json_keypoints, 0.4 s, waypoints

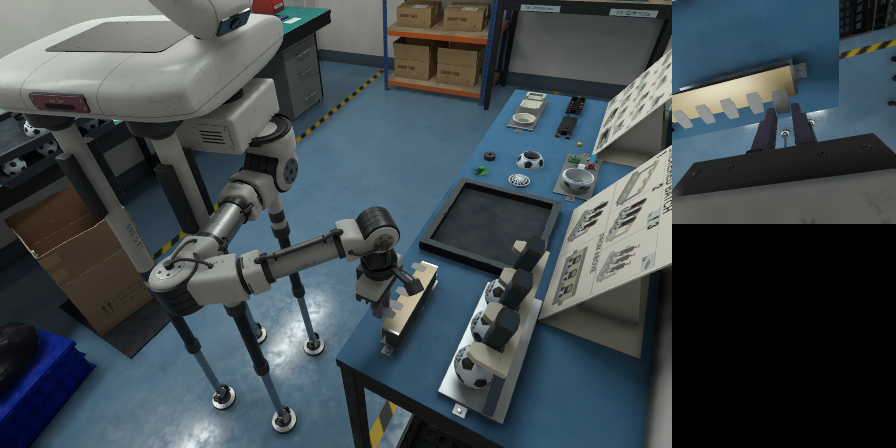R 547 -200 913, 0 0 -100, -25 -97 0, 21. Base. Camera 689 -716 1631, -29 69 -66, 95 31 -10
{"arm": {"points": [546.8, -199.9, 1032.8, 552.2, -180.0, 912.8, 541.7, -219.7, 912.8]}, "base": [0.0, 0.0, 0.000]}

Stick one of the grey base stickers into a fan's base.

{"arm": {"points": [609.6, -221.5, 1117.9, 616.2, -204.6, 997.6, 591.1, -236.2, 998.6]}, "base": [0.1, 0.0, 0.000]}
